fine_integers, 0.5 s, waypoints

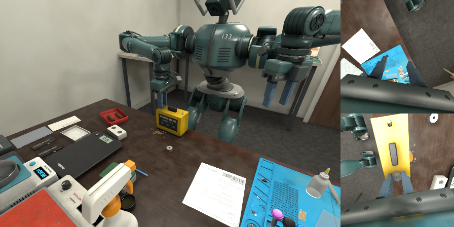R 420 -88 115, 0 -1 -100, 100 10 0, 21. L 403 323 231, 0 0 -100, -76 65 0, 50. Base. Camera 950 316 436, -72 -49 -48, -57 82 0
42008,-8805,11539,21033,23247,-113,2141,40290,32349,23149,13057,-28528,46,5044,0,0,0

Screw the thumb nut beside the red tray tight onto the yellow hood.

42010,-8806,11037,26903,16139,-132,1031,40285,32376,23148,13056,-28529,45,5044,7,-2,0
